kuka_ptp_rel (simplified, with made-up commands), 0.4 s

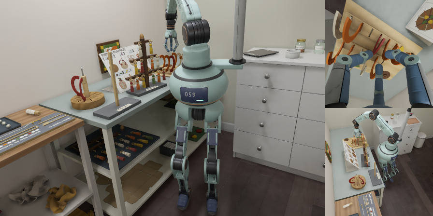R joints 153 48 85 6 52 -50, -536 -270 957, 0 -3 -100, -29 -96 3, 30, tips 0 -23 147, 20 11 147, -20 12 147. Torso joints 288. Base. Camera 1241 202 1283, -87 -28 -40, -28 96 -7

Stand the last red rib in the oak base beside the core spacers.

PTP_REL {A1 0.03, A2 0.73, A3 0.17, A4 0.08, A5 -0.87, A6 -0.15}
GRIP(30.1)
